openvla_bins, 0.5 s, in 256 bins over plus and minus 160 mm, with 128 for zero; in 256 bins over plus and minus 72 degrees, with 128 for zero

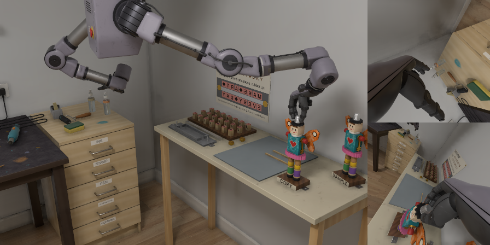R 424 -20 1559, 2 93 37, -35 -34 87, 26, tips 15 27 124, 22 67 125, 5 67 126, -11 40 66, -27 38 59. L -399 -179 2194, -83 29 47, -46 10 -88, 96, tips 15 12 123, 26 -105 124, 5 -106 125, -16 -106 122, -40 -102 103. Base. Camera 1643, -3 -93 -37

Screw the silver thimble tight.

128 128 127 128 144 134 8 128 134 127 128 124 128 128 123 127 128 128 128 128 128 128 128 128 128 128 128 128 255 128 128 128 128 128 128 128 128 128 128 128 128 128 128 128 128 128 128
